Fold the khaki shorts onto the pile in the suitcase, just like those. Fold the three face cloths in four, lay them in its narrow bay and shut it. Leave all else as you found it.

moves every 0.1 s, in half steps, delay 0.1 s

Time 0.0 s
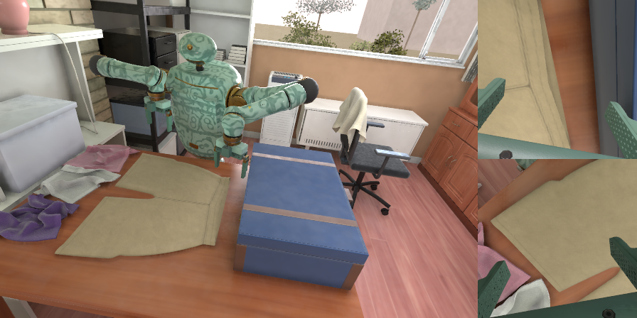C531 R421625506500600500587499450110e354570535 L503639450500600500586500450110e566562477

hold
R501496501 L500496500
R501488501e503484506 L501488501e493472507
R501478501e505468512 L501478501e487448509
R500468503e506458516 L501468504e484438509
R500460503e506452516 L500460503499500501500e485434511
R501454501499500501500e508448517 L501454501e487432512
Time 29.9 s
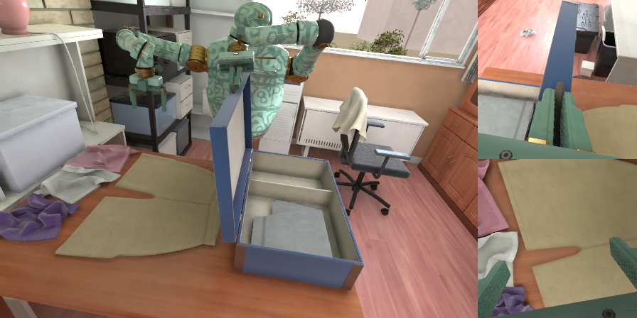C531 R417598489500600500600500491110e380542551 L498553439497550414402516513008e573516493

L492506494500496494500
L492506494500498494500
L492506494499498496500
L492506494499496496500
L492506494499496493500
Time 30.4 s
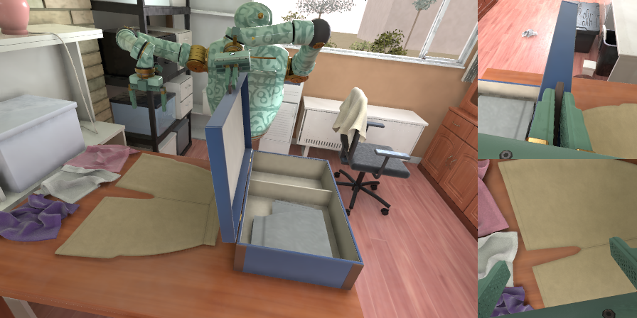C531 R417598489500600500600500491110e380542551 L495553439498550413403519513008e569516494

L495506494
L501498499500500500500
L501500499
hold
hold
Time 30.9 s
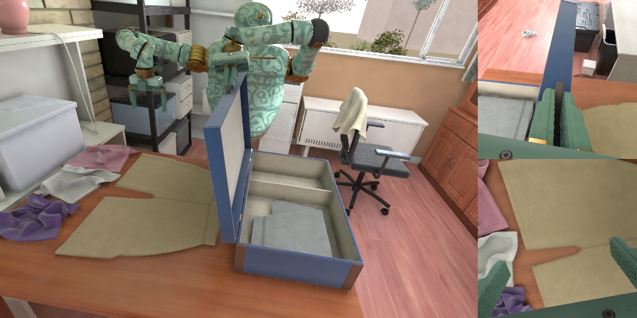C531 R417598488500600500600500491110e380542551 L495553439498550414403519514008e569516494

hold
hold
L500498500500500500500
hold
hold
hold
L501498501500500500500
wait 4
L500500500500500500510
L500500500500500500504
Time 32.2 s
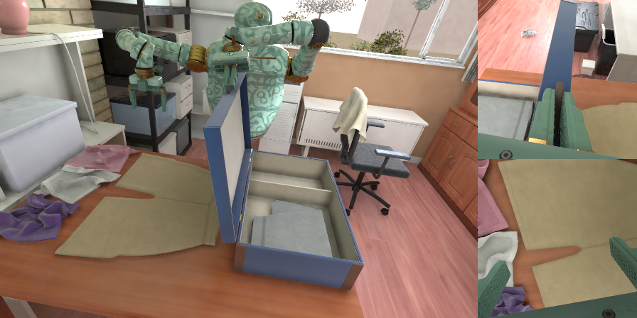C531 R417598488500600500600500491110e380542551 L495553439497550414403519514010e569516494

hold
hold
L500492506499498499522
L500476511
L502458520500500497525
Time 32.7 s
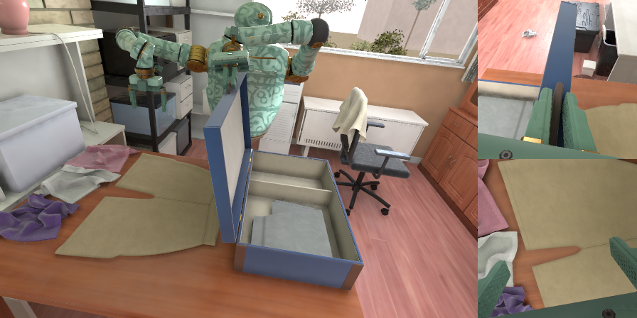C531 R417598488500600500600500491110e380542551 L495551440498550413403519513034e568515495

L507444529501500499500
L524442532500500500509
L550456530
L574476524500500500510
L593490518
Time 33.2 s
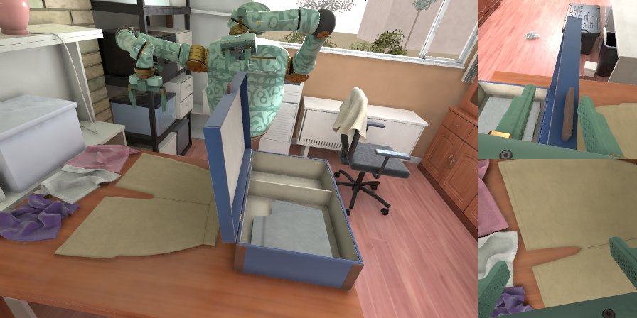C531 R417598488500600500600500491110e380542551 L504540447498550413403520514058e578508500

L597500513501498501511
L599508512504498502500
L599516512507498504510
L597528511510496507500
L596538506512494508510
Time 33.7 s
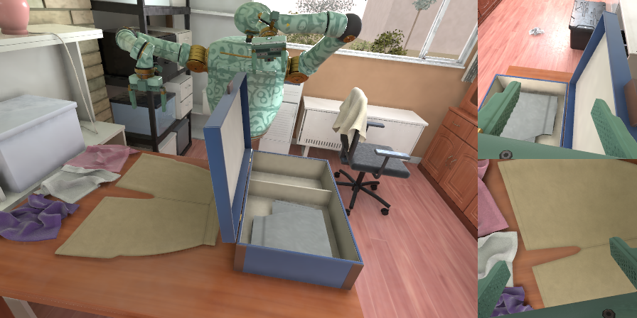C531 R417598488500600500600500491110e380542551 L530543451497553415402516513079e604512504

L595542505514494509500
L592542505515494510510
L593542506515494510500
L589538507514494509509
L583536507514494509500
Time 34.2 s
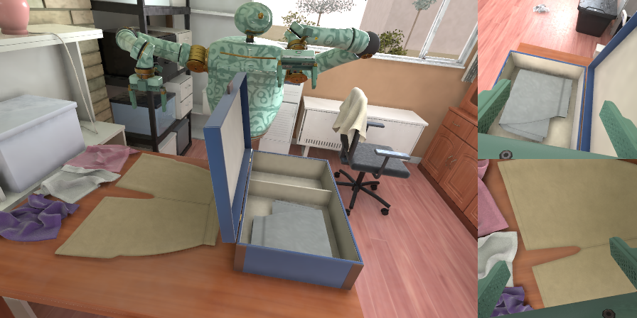C531 R417598488500600500600500491110e380542551 L554553452496563422401505510108e628526512

L565530505510496507500
L544520503507498504500
L523510501
L507502502501498501500
L501500501
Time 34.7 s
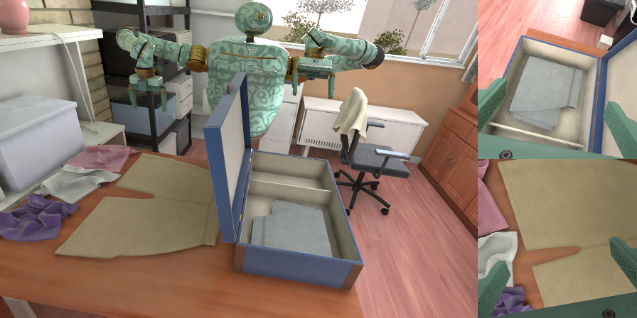C531 R417598488500600500600500491110e380542551 L565558453494567426400500508108e636533518

hold
hold
B498499500
B492497500
B483493500
B473489500
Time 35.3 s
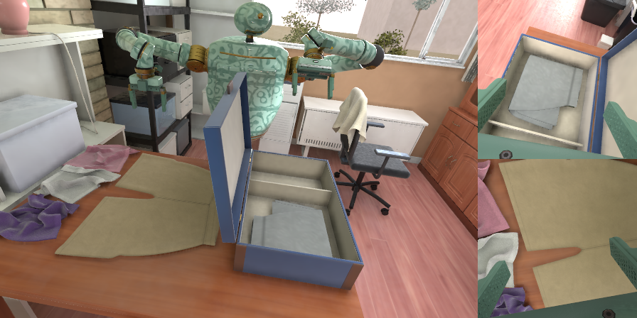C531 R417598491500600500600500491110e379542554 L564558455495567426400500507108e635533521

B464485500
B458482500
B453480499
B448478499
B446478500
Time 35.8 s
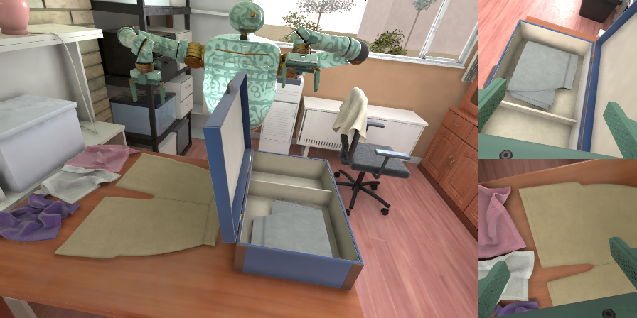C531 R409598515500600500600500491110e371542578 L556558479494567426400500508108e627533544

B446478500
B448478500
B451479500
B456481500
B461484499
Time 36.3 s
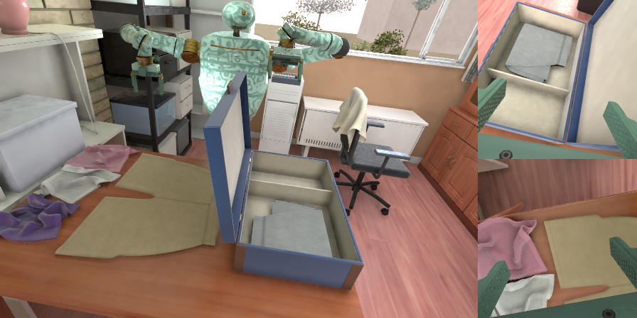C531 R400598541500600500600500491110e364542601 L548558505495567426400500508108e620533567

B469487500
B478491500
B487495500
hold
B499499500
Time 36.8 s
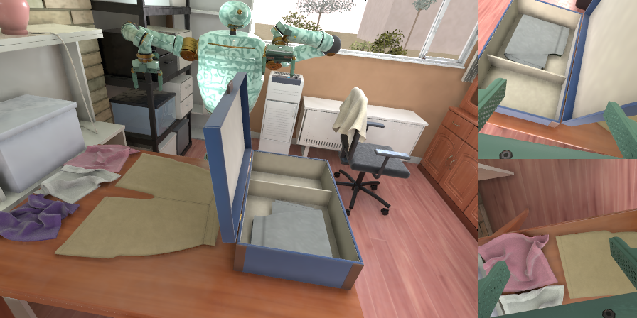C531 R396598554500600500600500491110e359542616 L544558518495566425400500508108e615533583

B500498500
B500497500
B500495500
B500494501
B500494501
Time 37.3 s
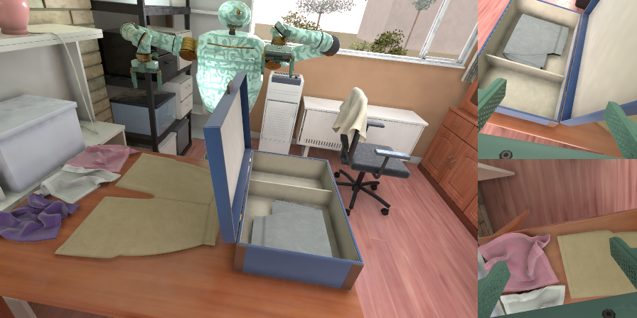C531 R395598554500600500600500491110e357542616 L542558518495567426400500508108e613533583

B500493501
B500492500
B500491501
B499490501
B499490501
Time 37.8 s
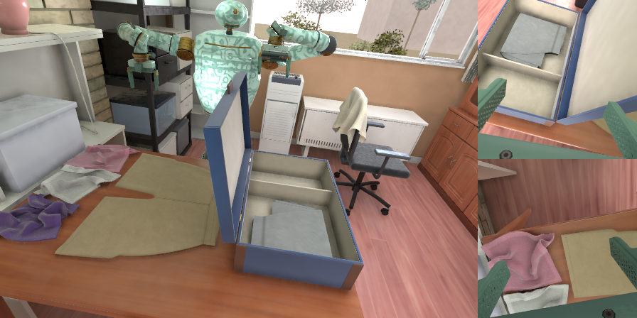C531 R391598554500600500600500492110e354542616 L539558518495567426400500507108e610533583

B500490501
B500489501
B500489501
B500489501
B500489501
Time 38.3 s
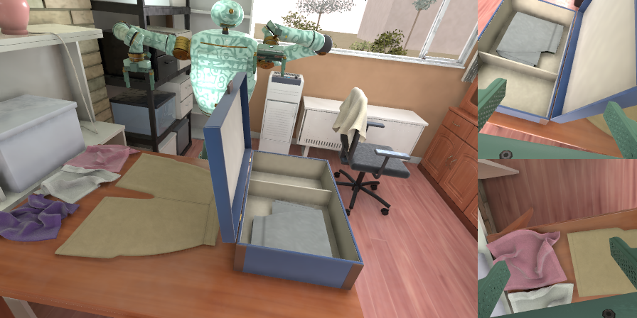C531 R386598554500600500600500492110e349542616 L533558519495567426400500507108e605533585

B499489501
B499490500
B500491500
B500491501
B500491501
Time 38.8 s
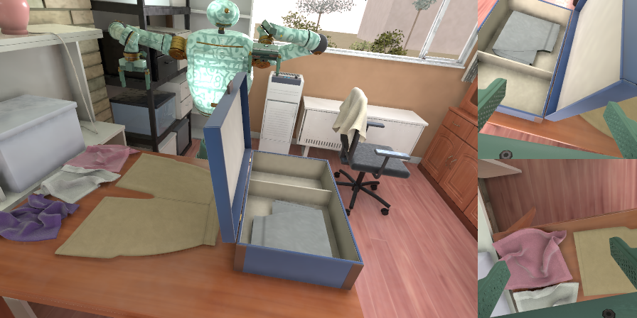C531 R380598554500600500600500492110e343542617 L528558520495567426400500507108e599533586

B500492501
B500493500
B500494501
B500495501
B500497500
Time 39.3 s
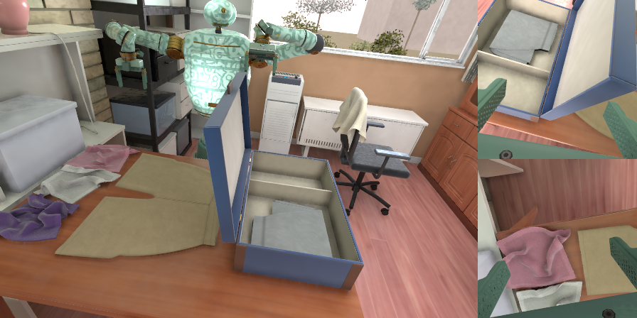C531 R377598554500600500600500493110e339542617 L525558520495567426400500506108e595533586

B500498500
hold
hold
hold
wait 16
R509500497500498497500
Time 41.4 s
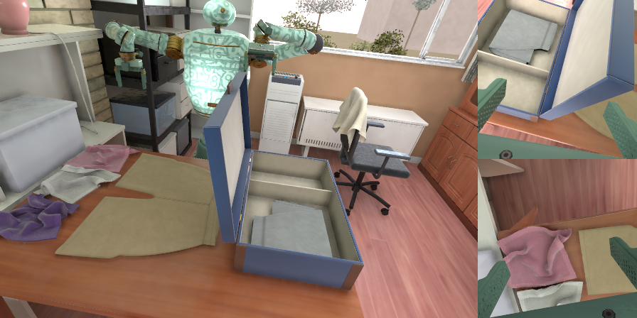C531 R376598554500600500600500493110e339542617 L524558521495567426400500506108e595533586

R520502492499496493500
R533504486495494488500
R547504481494494481500
R563502477492492474500
R582500473490490468500
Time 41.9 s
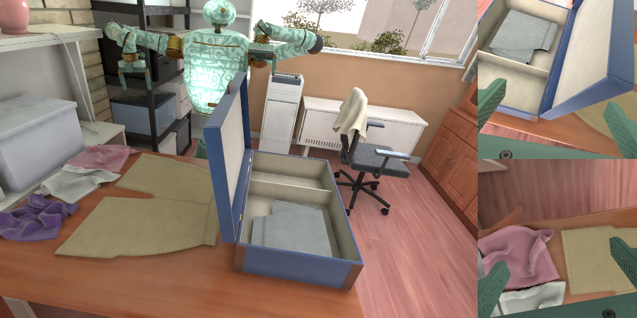C531 R387599550514599497599486498110e339543613 L524558521495567426400500506108e595533586

R597498470489492461500
R613492469490494454500
R624482466489498447500e511508465
R636470464491502440500
R640456463493506433500
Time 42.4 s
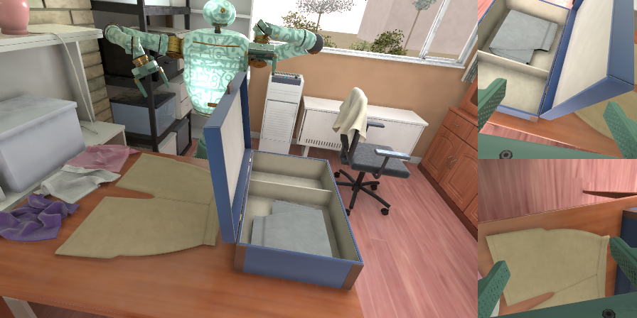C531 R417596542553585491585448505110e342545604 L524558520496567426400500506108e595533586

R640444460496514428500
R628432455501522425500
R615420448506530421500
R594416437513538420500e517550462
R568420426520544421500e518554467
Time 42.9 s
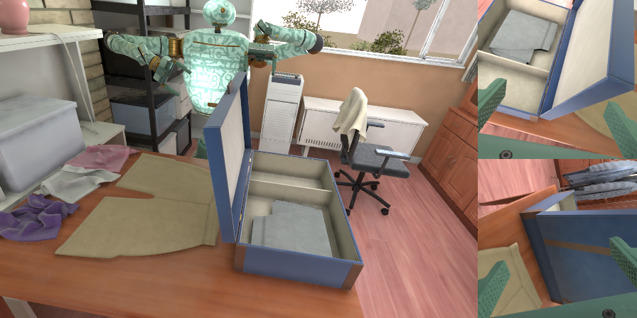C531 R450579530590536476534407488110e347556593 L524558521495567426400500506108e595533586

R540432417527550423500e518562470
R513450411534554428500e519566474
R488476408539556434500
R469500408545558439500
R456530418550556448500e523576492
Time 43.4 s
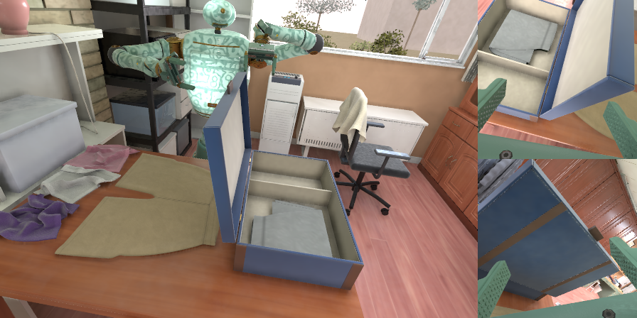C531 R452569507578496438463417459110e352571586 L524558520495567426400500506108e595533586

R447556429553554454500e524576497
R445578444555552462500e523570501
R446590460555548468500e521564505
R450598476552542474500e521560508
R456598491549536479500e518554511
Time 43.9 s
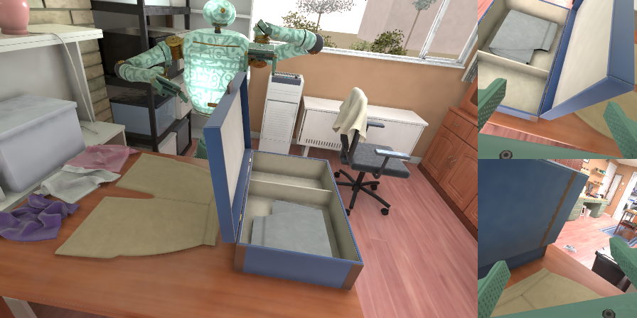C531 R439589493545514412422459454110e358588587 L524558520495567426400500506108e595533586

R463592501544530483500e515546510
R473580509539524489500e515538510
R478566512531518493500e514530509
R485550514524512494500e510522507
R490534510516508496500e507514504
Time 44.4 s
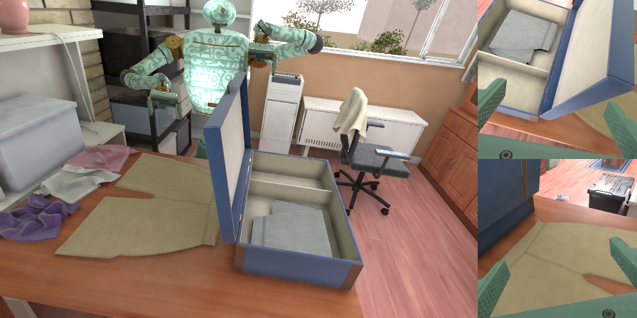C531 R432608495530538413410480460110e361597589 L524558520495567426400500506108e595533586

R496516504509504497500
R500504503503502500500
hold
hold
R500500500
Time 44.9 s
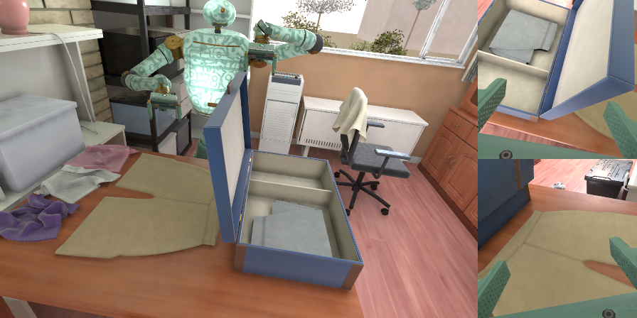C531 R432611496528542414409483462110e362599590 L524558521495567426400500506108e595533586

R497498497
R488492484500506500500
R470480459499516501500e519506482
R447468429500526500500e535512470
R425462411504534499500e550510459
